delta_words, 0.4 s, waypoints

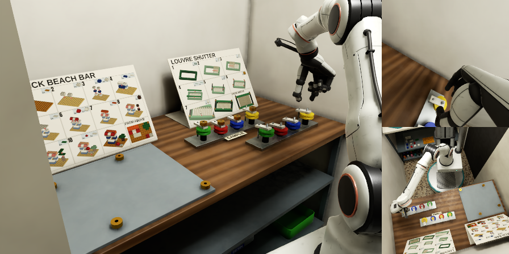R 457 388 1131, -10 99 -2, 84 10 53, 34, tips 24 30 168, 21 109 173, 9 62 106, -14 57 94, -30 55 84. Base. Camera 1330, 0 41 91, 100 1 0

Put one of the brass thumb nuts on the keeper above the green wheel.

R right 0 open 63t498456508i501539503m500500500r500500500l500500500 B500500500
